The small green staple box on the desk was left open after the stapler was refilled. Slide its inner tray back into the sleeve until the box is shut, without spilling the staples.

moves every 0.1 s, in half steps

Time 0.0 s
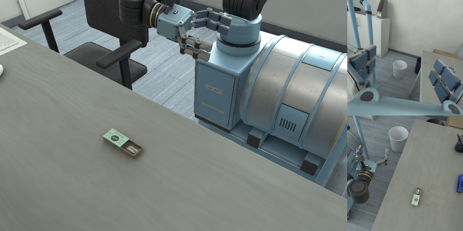C543 R527590415588514455454503411120

R502500500
R500500498498502504500
R496502494495504508500
R489504493489506517500
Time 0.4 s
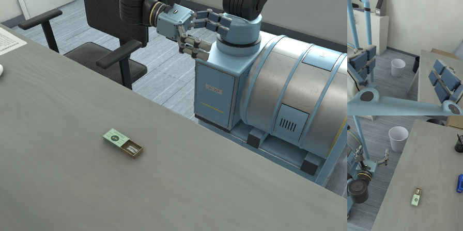C543 R526591414587516453452499412120

R483508489484508523500
R481508487482510529500
R479510485482512531500
R479510487482512533500
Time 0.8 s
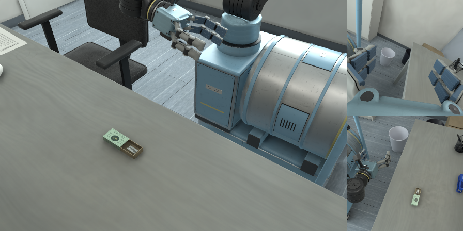C543 R521593412579527444449477417120

R477510488484510535500
R477510488485508537500
R477512486487508537500
R477512486487508537500
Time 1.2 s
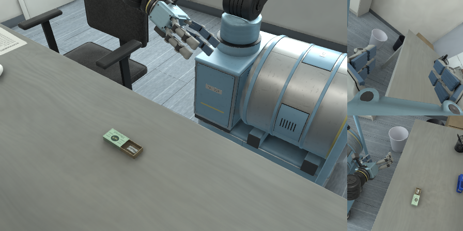C543 R516595409566539436453455424120

R477510486489506537500
R477510486489506539500
R475512484491506539500
R475512486493504539500
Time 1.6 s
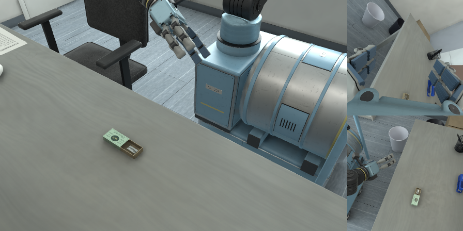C543 R511598406552550431465438430120

R475512486493502539500
R475512484493502539500
R473514484495502538500
R473514484497500540500
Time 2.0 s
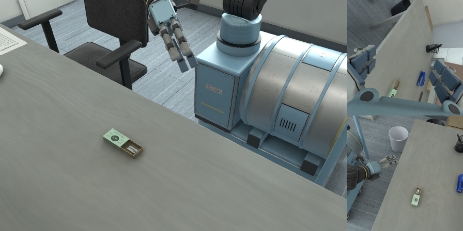C543 R505601403537559428484428433120

R473514484497498540500
R473514482497498540500
R471516482497498538500
R473516482497496538500
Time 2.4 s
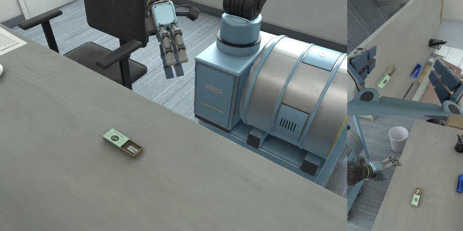C543 R499604400521565427507424435120

R473516480499496538500
R473516480499496540500
R471516480499496540500
R471516480499494538500
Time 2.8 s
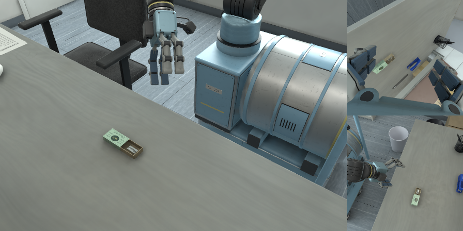C543 R492608396505568426531429437120

R473516480501494538500
R473518480501496538500
R475518480503496538500
R475518480505494538500
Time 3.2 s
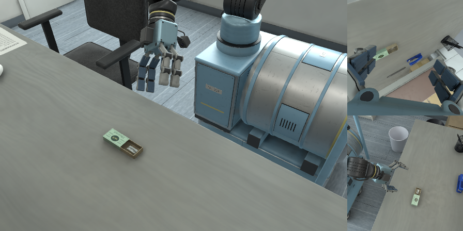C543 R486612392489568427551441438120

R475518480507494538500
R475518480509496535500
R476518478511496535500
R479520479512494533500
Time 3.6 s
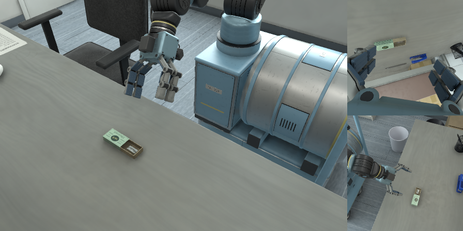C543 R481615388477567430565458437120

R479520479514494533500
R479520481514496531500
R480520479516496531500
R482520479516496529500
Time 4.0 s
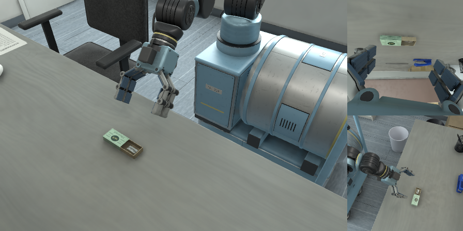C543 R476621384462568437576484437120

R485518481516496527500
R483520481514496521500
R482522479511498513500
R482522479
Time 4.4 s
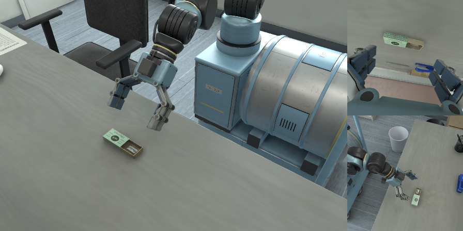C543 R471625380455567442579500438120

R487520481502500502500
R493514486
hold
hold
hold
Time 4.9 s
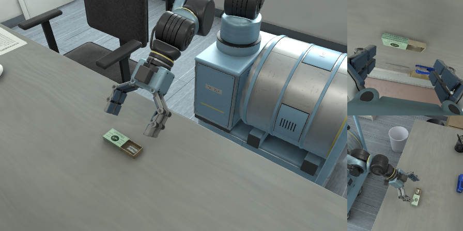C543 R470627378455568442579500438120

hold
hold
R502498498
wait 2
R502500498
R494508496
R483516493
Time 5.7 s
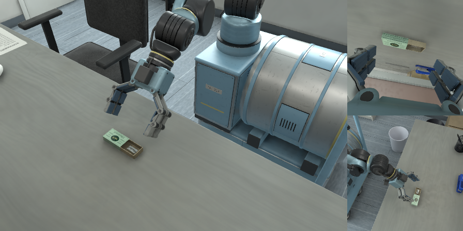C543 R469628378455568442579500438120

R477526486
R476532478
R478532473
R482524477
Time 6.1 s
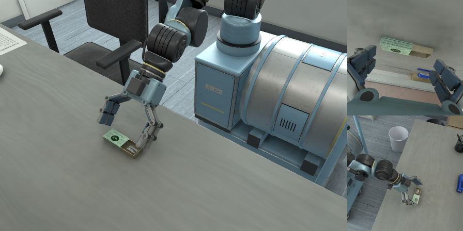C543 R464634374455567442579500438120

R489516485500502500500
R493510490
R498506494
hold
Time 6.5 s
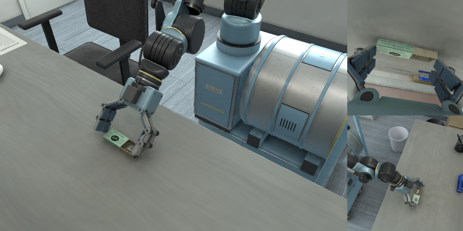C543 R462637371454567442578500438120

hold
R502498500500500500496
hold
R502498500500500502490
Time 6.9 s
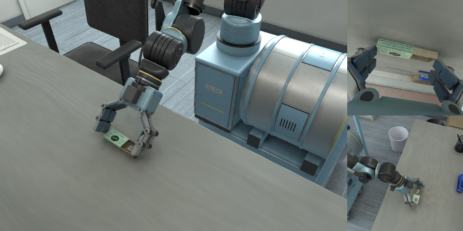C543 R462637371454567442578500438116

R502496504
R502494506500500500491
R499494508
R497496508500500500490
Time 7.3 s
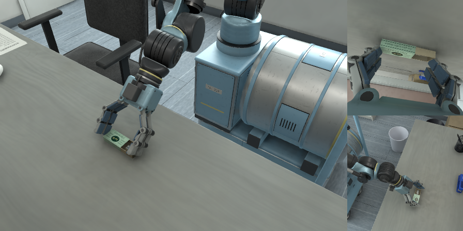C543 R462636373454567442578500438101

R497496508
R499494508502500500490
R497494508
R497496508500500500490
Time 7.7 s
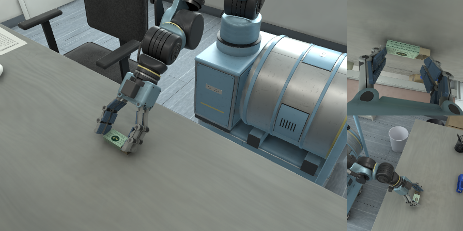C543 R461635375454568442578500438084

R496498506500500500493
R496498506500500500492
R496496506
R496496506500500500492
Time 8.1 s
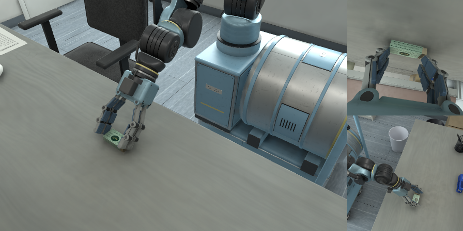C543 R460634376454568442578500438068

hold
hold
hold
R500500500500500500492
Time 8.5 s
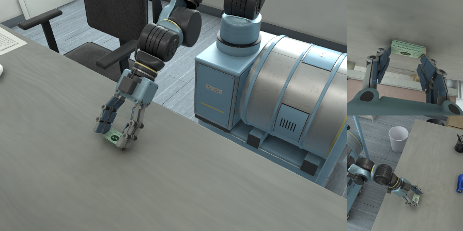C543 R460634377454568442578500438069

hold
hold
hold
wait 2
R502500498500500500518
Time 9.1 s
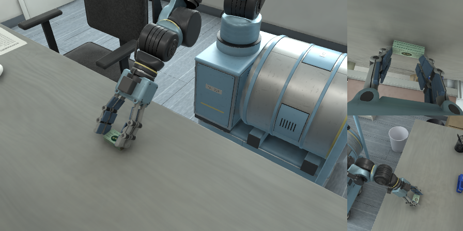C543 R459634377454568442578500438062

hold
hold
hold
R508490505500500502518
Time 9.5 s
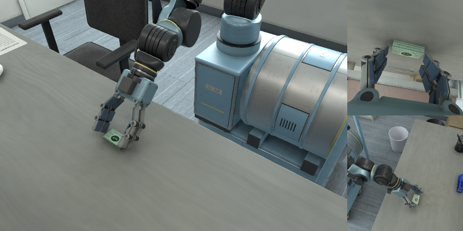C543 R459634377454567442578500438080

R517476517
R528454532500500500531
R537434545
R544422551
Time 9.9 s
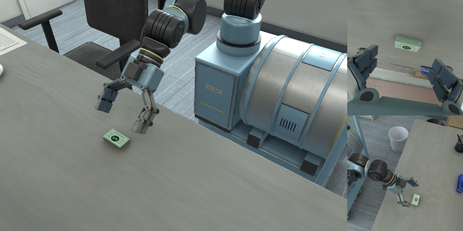C543 R464626383454567442578500438120

R541422545
R532434534
R522452525
R513470513
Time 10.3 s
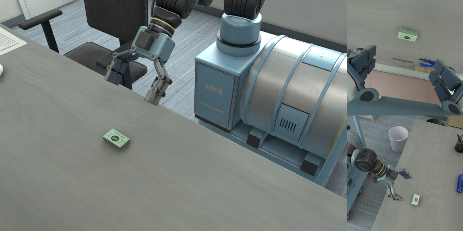C543 R470613391454568442578500438120

hold
hold
hold
hold
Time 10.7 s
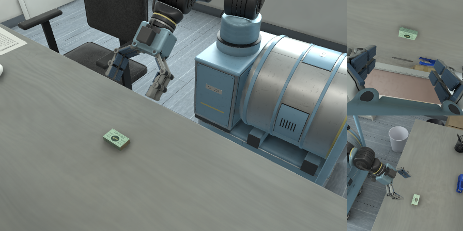C543 R471610392454567442578500438120

hold
hold
hold
hold
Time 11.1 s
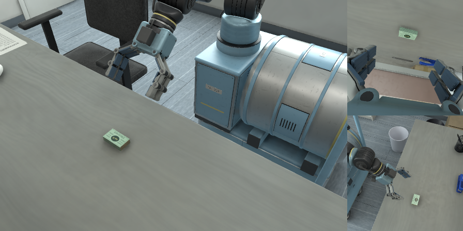C543 R471610392454567442578500438120

hold
hold
hold
hold
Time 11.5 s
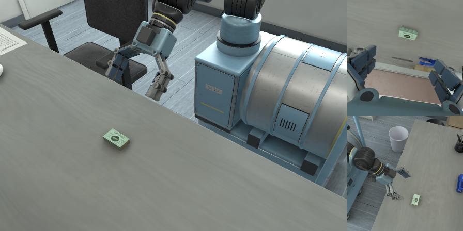C543 R471610392454567442578500438120

done
